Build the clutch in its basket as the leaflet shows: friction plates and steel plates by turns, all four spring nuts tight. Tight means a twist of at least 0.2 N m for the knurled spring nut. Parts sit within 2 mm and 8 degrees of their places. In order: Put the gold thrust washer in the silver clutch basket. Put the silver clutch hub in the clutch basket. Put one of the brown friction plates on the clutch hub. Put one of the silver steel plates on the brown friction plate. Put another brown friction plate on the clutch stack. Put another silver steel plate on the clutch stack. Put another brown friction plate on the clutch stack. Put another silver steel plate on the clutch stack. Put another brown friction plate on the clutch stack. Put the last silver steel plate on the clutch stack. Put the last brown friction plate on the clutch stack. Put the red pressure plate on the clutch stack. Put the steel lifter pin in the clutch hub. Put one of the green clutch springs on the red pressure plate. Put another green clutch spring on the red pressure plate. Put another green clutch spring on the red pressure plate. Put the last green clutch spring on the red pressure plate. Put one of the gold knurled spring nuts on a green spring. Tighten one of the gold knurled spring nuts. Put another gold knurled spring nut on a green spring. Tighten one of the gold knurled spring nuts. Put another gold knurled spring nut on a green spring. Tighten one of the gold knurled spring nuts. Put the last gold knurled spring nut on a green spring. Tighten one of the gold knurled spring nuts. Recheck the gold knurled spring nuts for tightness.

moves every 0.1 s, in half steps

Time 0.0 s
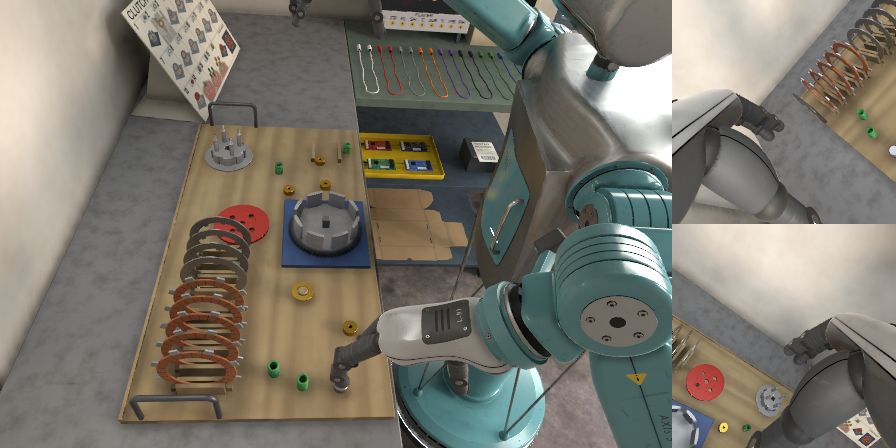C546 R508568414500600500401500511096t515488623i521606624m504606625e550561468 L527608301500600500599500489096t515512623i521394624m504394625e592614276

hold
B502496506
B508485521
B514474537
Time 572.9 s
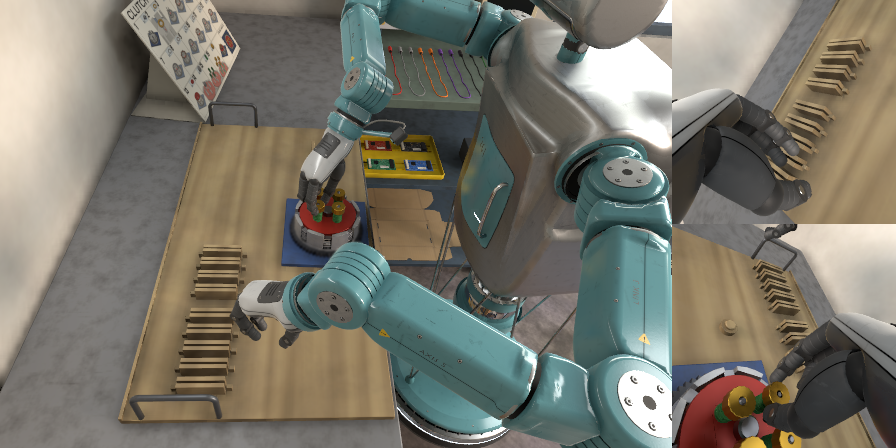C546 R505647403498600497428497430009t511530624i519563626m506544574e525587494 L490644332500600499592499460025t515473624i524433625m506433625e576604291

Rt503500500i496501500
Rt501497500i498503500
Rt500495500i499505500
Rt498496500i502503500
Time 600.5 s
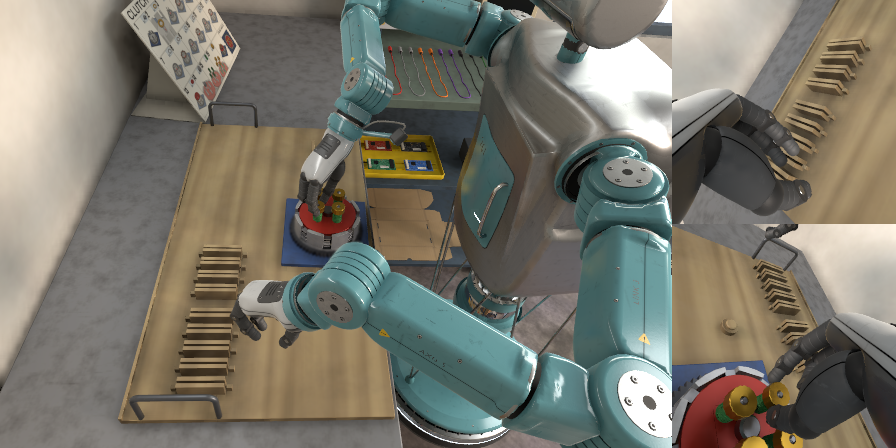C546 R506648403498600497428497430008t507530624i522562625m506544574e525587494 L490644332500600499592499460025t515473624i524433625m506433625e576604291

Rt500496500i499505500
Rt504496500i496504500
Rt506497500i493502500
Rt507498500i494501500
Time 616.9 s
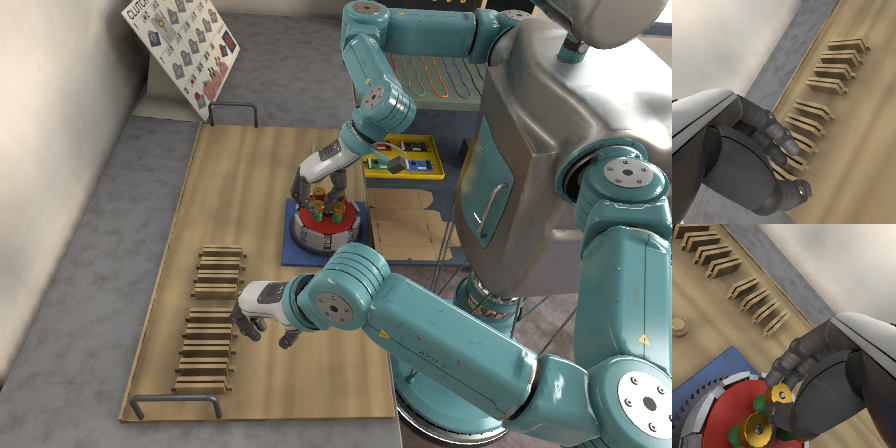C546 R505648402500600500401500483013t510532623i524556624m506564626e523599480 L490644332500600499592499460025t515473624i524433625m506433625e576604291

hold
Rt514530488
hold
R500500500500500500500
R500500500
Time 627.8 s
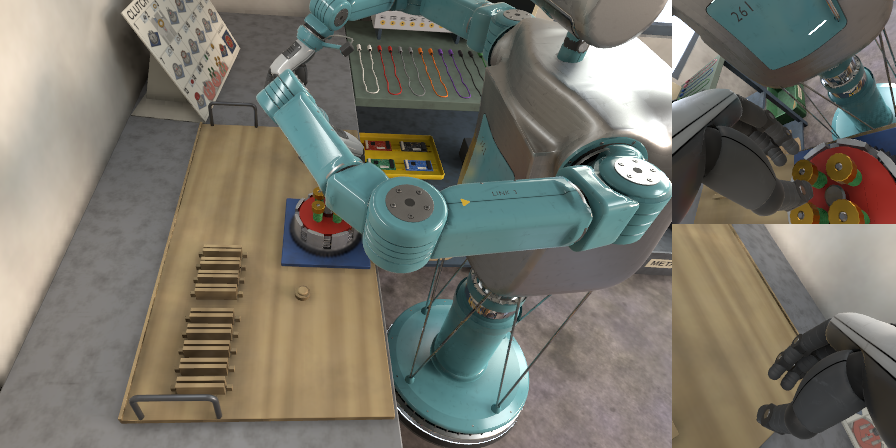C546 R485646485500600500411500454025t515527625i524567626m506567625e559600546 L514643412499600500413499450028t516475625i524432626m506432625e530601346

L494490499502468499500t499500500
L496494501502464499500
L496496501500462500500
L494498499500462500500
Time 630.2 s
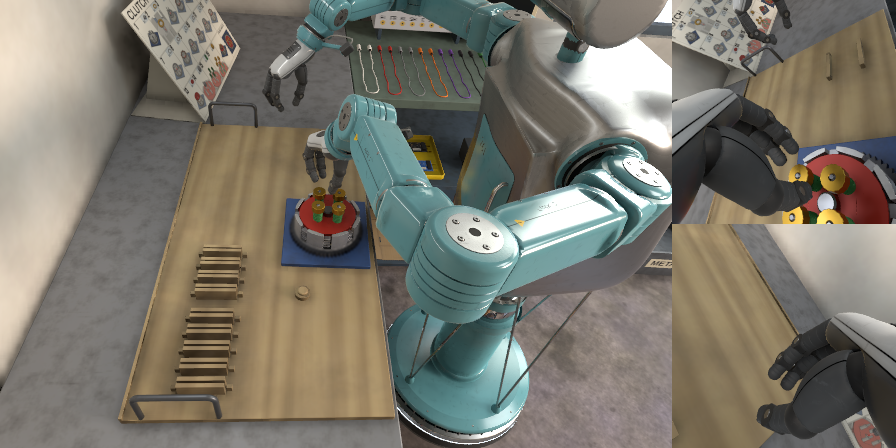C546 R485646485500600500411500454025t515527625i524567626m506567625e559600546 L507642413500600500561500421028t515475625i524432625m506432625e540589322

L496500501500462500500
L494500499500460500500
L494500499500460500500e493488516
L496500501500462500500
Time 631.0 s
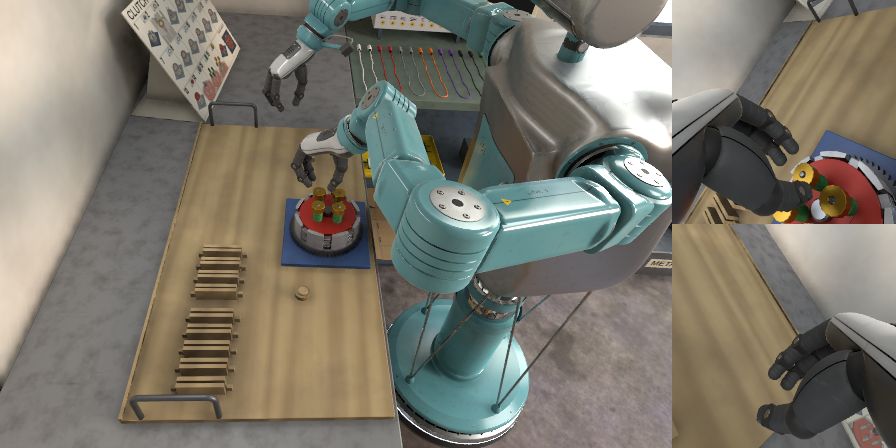C546 R485646485500600500411500454025t515527625i524567626m506567625e559600546 L505643413501600500593500463028t515475625i524432625m506432625e536587330

L498510501500486500500
L500508500
hold
hold
hold
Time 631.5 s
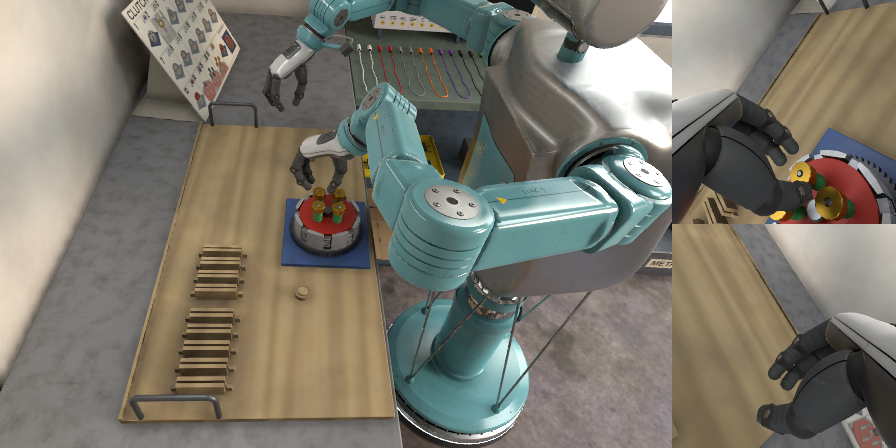C546 R485646485500600500411500454025t515527625i524567626m506567625e559600546 L505644413500600500594500467028t515475625i524432625m506432625e535588331

L500504500t500499500i500501500m500501500
L499508498498500501500
L500514497
L502518499
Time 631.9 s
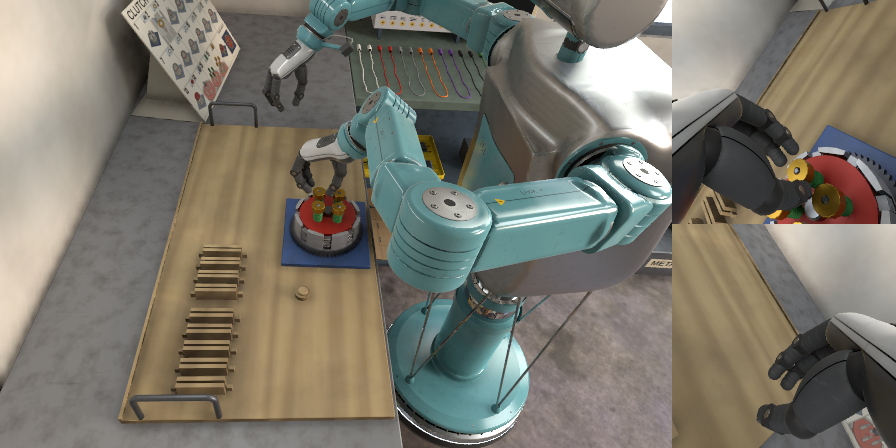C546 R485646485500600500411500454025t515527625i524567626m506567625e559600546 L505646412500600500594500467026t515474625i524432625m506433625e535588331

L500516500
L500512500
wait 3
L501502502
Lt501498500i500502500m500503500
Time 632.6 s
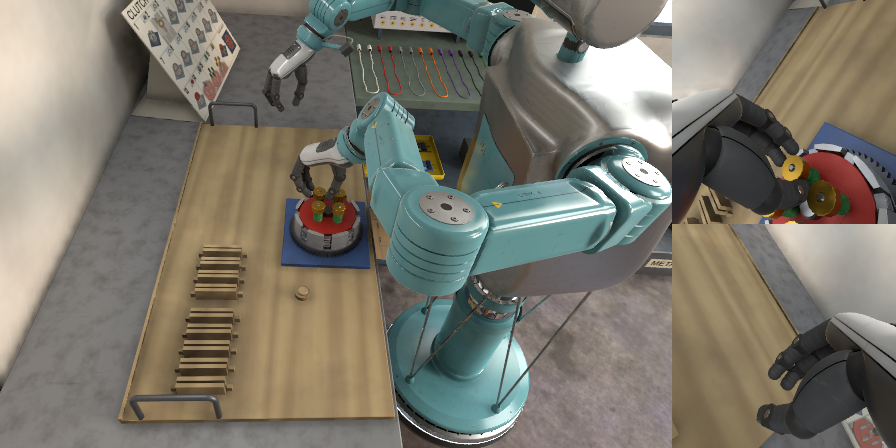C546 R485646485500600500411500454025t515527625i524567626m506567625e559600546 L505648412500600500594500467025t514473624i524433625m506433625e535590331

Lt501495500i500504500m500505500
Lt501500500
Li500504500m500505500
Lt501498500i499500500m500501500
L501500502t502486497i499504499m500505498
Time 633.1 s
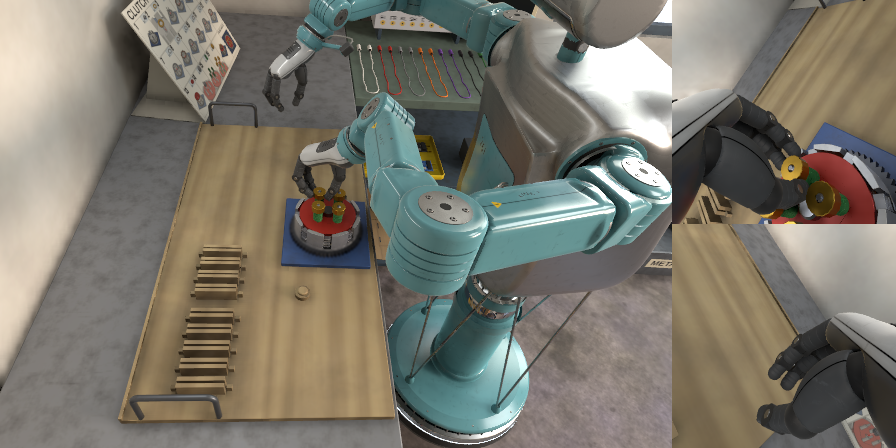C546 R485646485500600500411500454025t515527625i524567626m506567625e559600546 L505648412500600500594500467020t514472624i524436625m506438626e535590331

Lt504474491i498509497m500510495e500492503
Lt504467486i498514495m499515493
L498500501500508500500t504469487i498515495
L498500501500540500500
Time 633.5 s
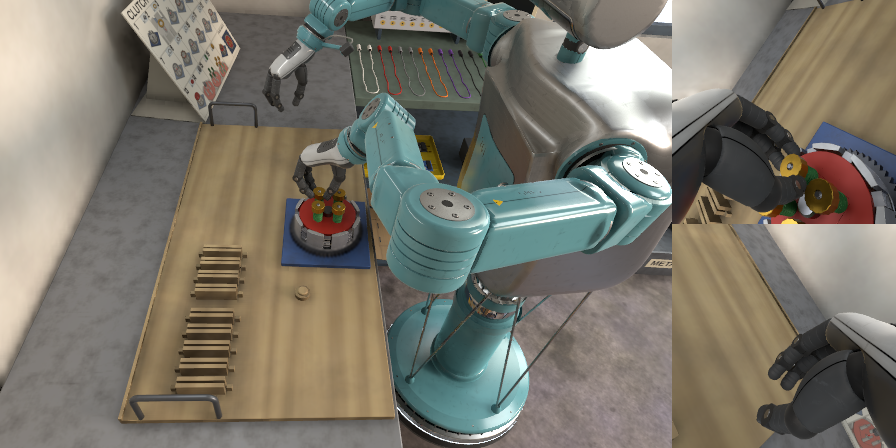C546 R485646485500600500411500454025t515527625i524567626m506567625e559600546 L505648412500600499594500465015t513468624i524436625m505439625e535589331

L498500501500572500500i498516494m500515493
L501500502500586500500m501514493
L501500502500586500500t501473489i497514495m501511495e514490479
L501500504502582499500t498471487i497516494m501511494
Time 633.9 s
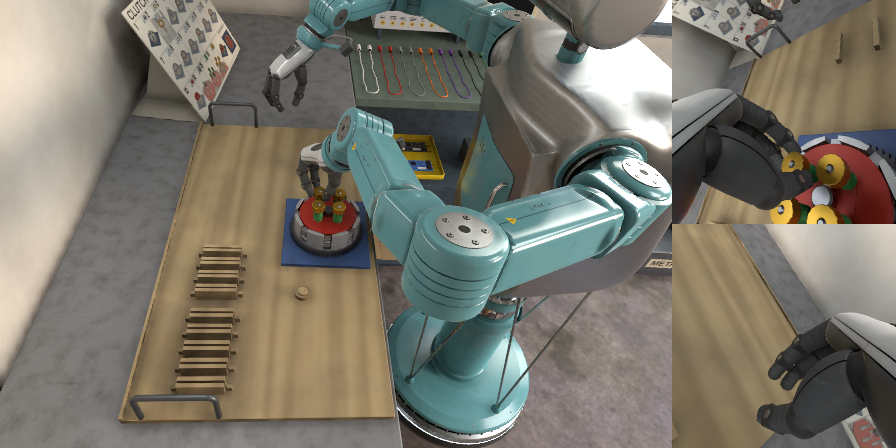C546 R484646485500600500411500454025t515527625i524567626m506567625e559600546 L505648412500600499560499420014t522467624i524436625m505441624e539589324

L504498505502580499500t494471487i497517494
L504498505502568499500t492471487m500510495
L504498505500540500500t490471488
hold
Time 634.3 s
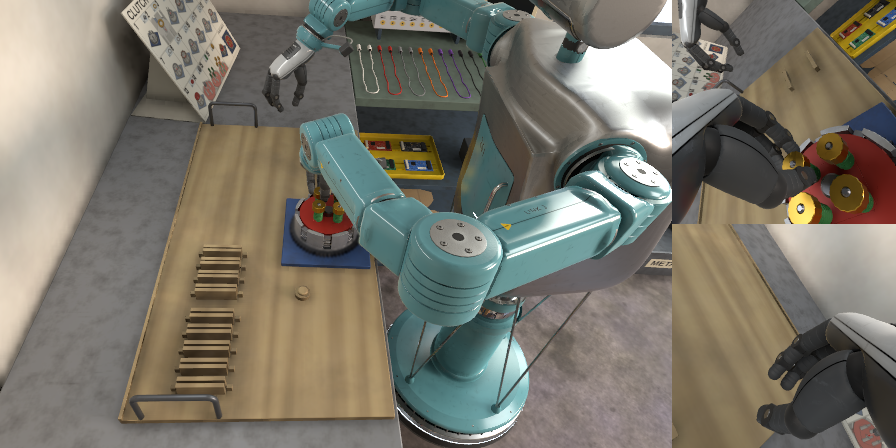C546 R484646485500600500411500454025t515527625i524567626m506567625e559600546 L504648412500600500520500402012t525467624i524435625m505443624e538593324

Lt487471487m501508496
L505498503
L501500502500500500500t486471487
Lt485471487
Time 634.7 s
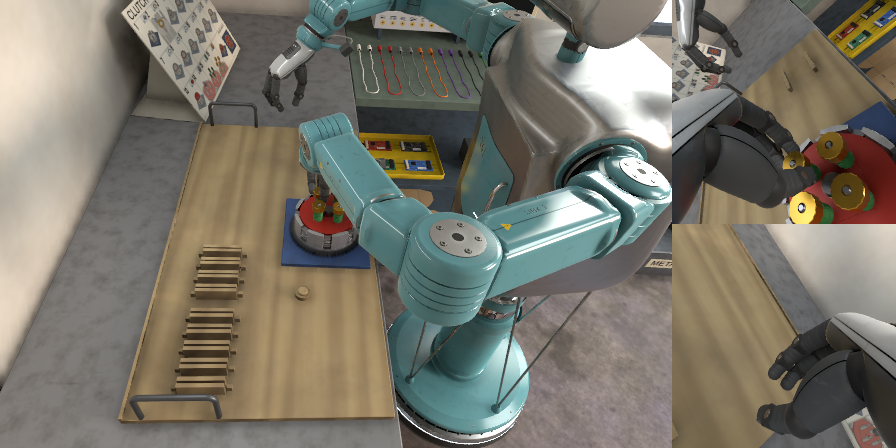C546 R485646485500600500411500454025t515527625i524567626m506567625e559600546 L504648412500600500520500402013t525467624i524435625m506443624e538593324

hold
Lt483471486
L500500500500500500500
hold
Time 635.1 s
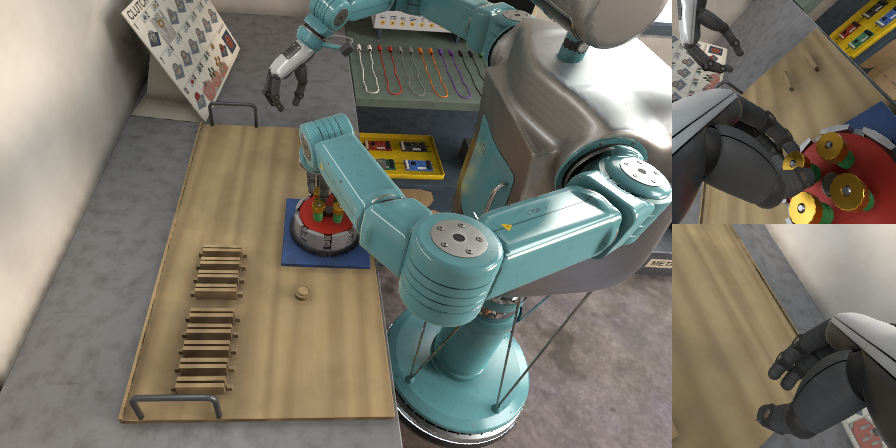C546 R485646485500600500411500454025t515527625i524567626m506567625e559600546 L504648412499600500521500402013t523467624i524435625m506442624e538593324

hold
Lt487471486m500508495
L501500502500500500500t491476490i498514496m500506497
L505498503499482498500t495491497i499505499m500502499
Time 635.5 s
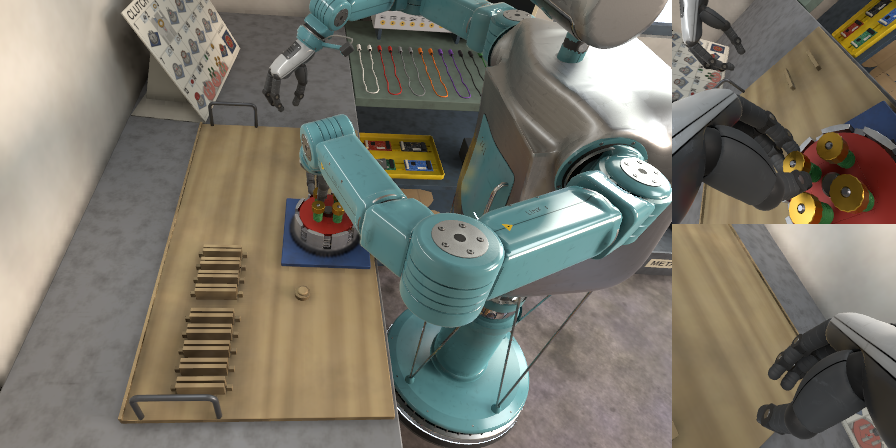C546 R485646485500600500411500454025t515527625i524567626m506567625e559600546 L504648412499600500522500403014t519467624i524435625m506442624e538593324

L507498505499460498500t500501500i500499500m500499500
L508498507500466500500t501501500i500499500m500499500
Lt502500500i500498500m500498500
Lt502500499i500497500m500498500
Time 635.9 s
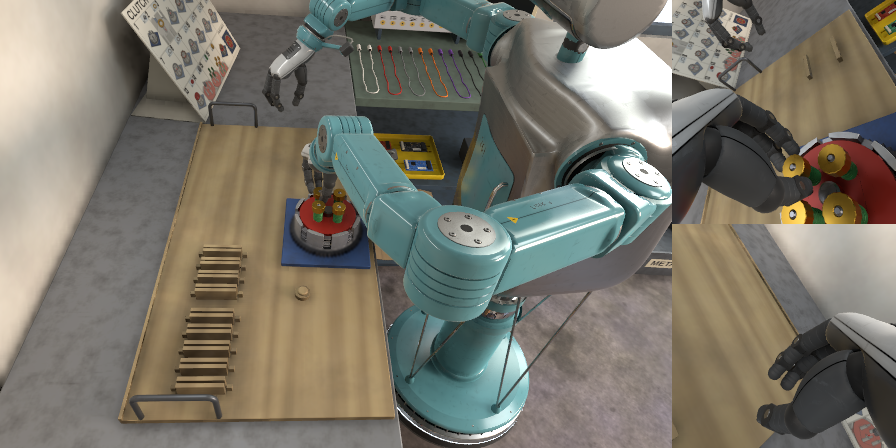C546 R485646485500600500411500454025t515527625i524567626m506567625e559600546 L505648412499600500541500409020t518472625i524434625m506440625e539590323

Lt502501499i500496500m500497500
L503500500t502501499i500498500m500497499
Li500501500
hold
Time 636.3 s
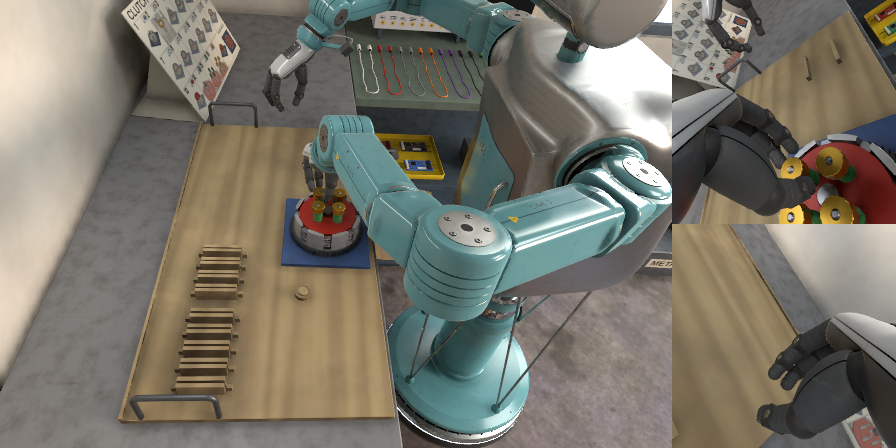C546 R485646485500600500411500454025t515527625i524567626m506567625e559600546 L505648413500600500541500409024t520473624i524432625m506436624e539590324

Li500502500
Lm500501500
L500502497
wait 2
Lm500501500
hold
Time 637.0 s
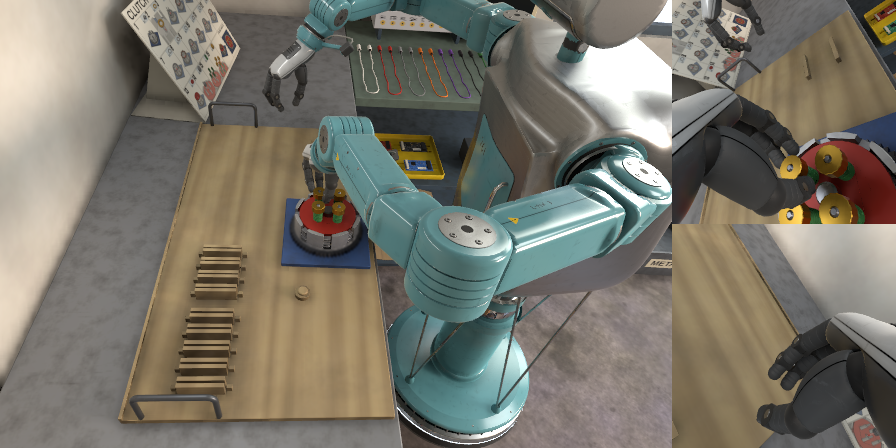C546 R485646485500600500411500454025t515527625i524567626m506567625e559600546 L505648412500600499541500409023t520473624i524433625m506436624e539590323

L500500500500484500500
L502500499499456498500m500502500e498506501
L503500500500432500500e494532505
L500502500500414500500e485548520
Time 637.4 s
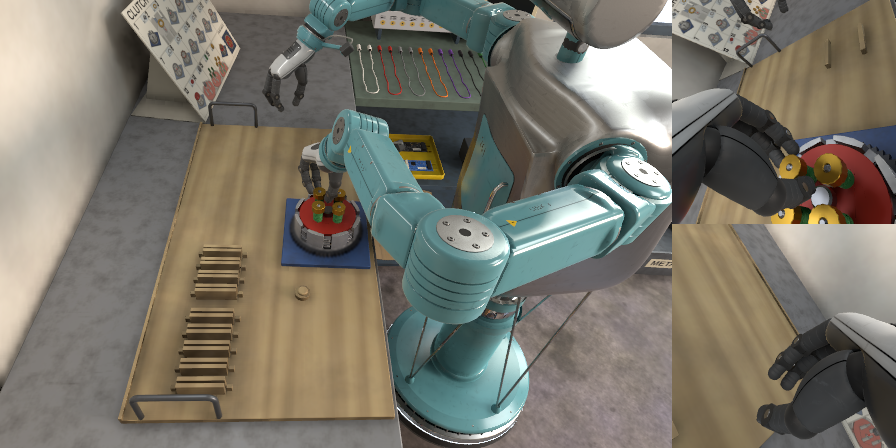C546 R485646485500600500411500454025t515527625i524567626m506567625e559600546 L505648412500600499565499424024t520473624i524433625m506436625e539592324

L497500500500400500500
L498498501501420502500
L503498503500462503500
Lm500499500
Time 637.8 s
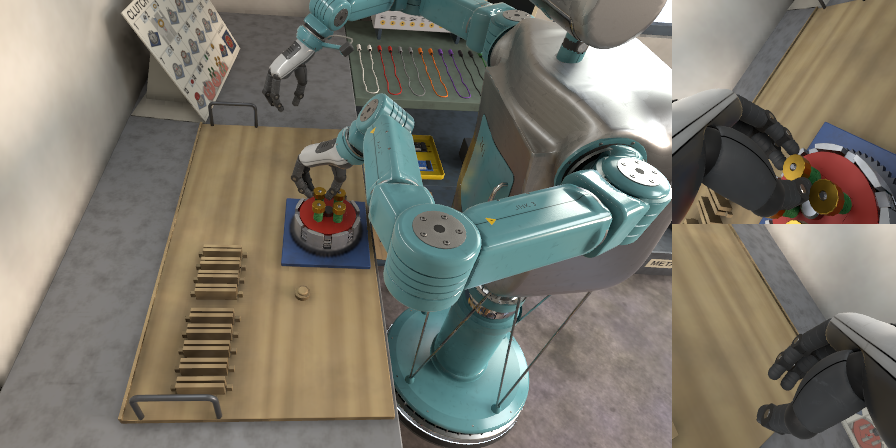C546 R485646485500600500411500454025t515527625i524567626m506567625e559600546 L505648412500600500595500468022t517472623i524433625m506438625e535596330

L503500503500500500500t501502501i500501500m500499501
Lt498503501i500505500m500503501
Li500505500
Li500505500m500505500
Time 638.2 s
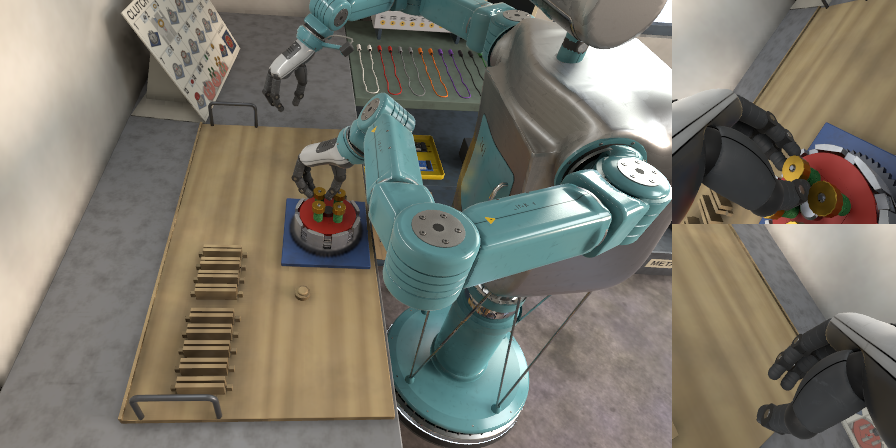C546 R485646485500600500411500454025t515527625i524567626m506567625e559600546 L505648412500600500595500468021t515473624i524436626m506438626e535596331

Lt500500501i500501499m500501499
Lt501487497i499506498m500506497
Lt503475492i498512496m500512494
Lt503469487i497516494m499516492
Lt503472488
L503500500500524500500t503471488i497517494m499517492
